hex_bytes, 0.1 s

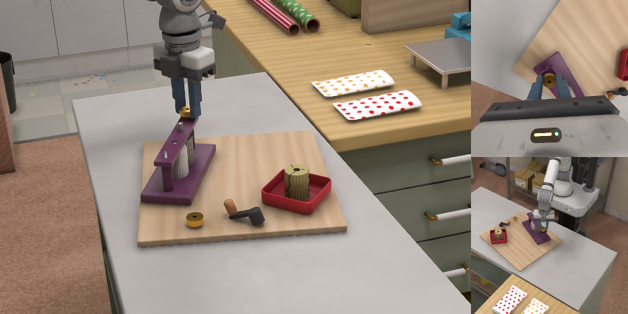R -113 594 1330, 1 100 0, 77 0 -64, 27. Camera 708, -2 47 88, 100 4 0

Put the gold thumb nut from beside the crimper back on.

8008008008008008009F4
